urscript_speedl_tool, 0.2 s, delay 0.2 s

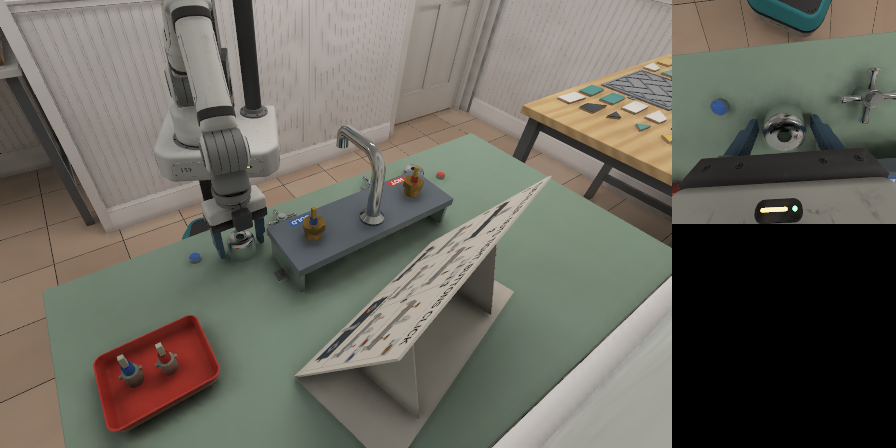R -168 570 539, 0 100 0, 83 0 56, 74. Camera 1414, 3 68 73, 100 -5 0

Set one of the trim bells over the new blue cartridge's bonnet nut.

speedl(in_tool([0.000, 0.000, -0.002, 0.00, 0.00, 0.00]), a=5)
rq_move(176)
